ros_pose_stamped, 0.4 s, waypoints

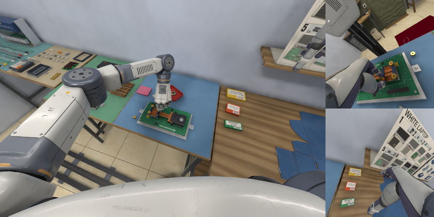R 410 -450 366, 0 0 -100, 62 -79 0, 96, tips 15 -12 123, 21 106 124, 4 106 125, -13 107 122, -28 104 102. L 495 -26 61, 0 -2 -100, 99 -16 0, 3, tips 16 -34 125, 16 -59 125, 7 -45 63, -10 -43 56, -22 -42 51. Base. Head -5 54. Camera 123 -7 564, 59 -5 -81, -9 -100 0
right_pose: {position: {x: 0.4102, y: -0.4501, z: 0.3664}, orientation: {x: -0.945, y: -0.327, z: 0.000, w: 0.000}}
right_gripper: {position: 0.0960}
right_thumb: {thumb_x: 0.0150, thumb_y: -0.0120, thumb_z: 0.1231}
right_index: {index_x: 0.0211, index_y: 0.1056, index_z: 0.1242}
right_middle: {middle_x: 0.0040, middle_y: 0.1063, middle_z: 0.1253}
right_ring: {ring_x: -0.0125, ring_y: 0.1067, ring_z: 0.1216}
right_little: {little_x: -0.0281, little_y: 0.1044, little_z: 0.1022}
left_pose: {position: {x: 0.4947, y: -0.0264, z: 0.0612}, orientation: {x: 0.762, y: 0.647, z: -0.005, w: 0.006}}
left_gripper: {position: 0.0029}
left_thumb: {thumb_x: 0.0163, thumb_y: -0.0337, thumb_z: 0.1245}
left_index: {index_x: 0.0162, index_y: -0.0585, index_z: 0.1250}
left_middle: {middle_x: 0.0066, middle_y: -0.0448, middle_z: 0.0630}
left_ring: {ring_x: -0.0103, ring_y: -0.0426, ring_z: 0.0557}
left_little: {little_x: -0.0219, little_y: -0.0418, little_z: 0.0510}
base: {forward: 0.0000, left: 0.0000, turn_left: 0.000}
head: {pan: -0.089, tilt: 0.941}

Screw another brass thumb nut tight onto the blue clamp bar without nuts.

right_pose: {position: {x: 0.4100, y: -0.4497, z: 0.3668}, orientation: {x: -0.945, y: -0.327, z: -0.001, w: 0.001}}
left_pose: {position: {x: 0.4944, y: -0.0260, z: 0.0609}, orientation: {x: 0.955, y: 0.297, z: 0.002, w: 0.000}}
left_gripper: {position: 0.0002}
left_thumb: {thumb_x: 0.0158, thumb_y: -0.0366, thumb_z: 0.1236}
left_index: {index_x: 0.0162, index_y: -0.0564, index_z: 0.1239}
left_middle: {middle_x: 0.0066, middle_y: -0.0449, middle_z: 0.0630}
left_ring: {ring_x: -0.0105, ring_y: -0.0424, ring_z: 0.0558}
left_little: {little_x: -0.0215, little_y: -0.0418, little_z: 0.0510}
base: {forward: 0.0000, left: -0.0001, turn_left: -0.001}
